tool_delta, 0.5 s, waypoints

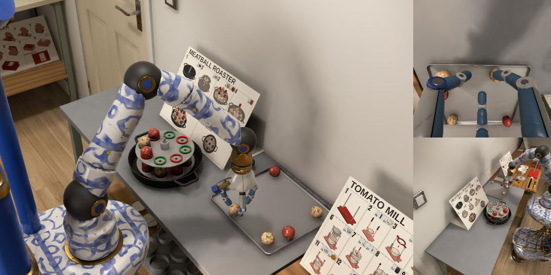R 100 1146 1158, 0 100 3, -10 -3 99, 46, tips 0 -31 147, 27 15 147, -26 15 147. Base. Camera 1235, 0 61 79, 100 0 0

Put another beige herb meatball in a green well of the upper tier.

R420418528502502493500t500500500i500499500m501500500
